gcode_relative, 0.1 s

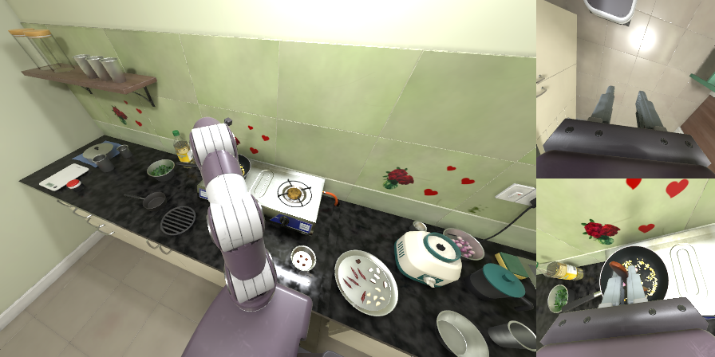R 406 -658 364, 18 -67 -72, -98 -7 -19, 12. L 389 220 205, 7 1 -100, -11 99 0, 39. Base. Head -69 46. Camera -28 -77 867, 25 -65 -72, -93 -36 0

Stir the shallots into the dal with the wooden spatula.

T1 G91 G1 X7.0 Y8.0 Z-3.3 A-2.8 B2.4 C1.7 S0.0
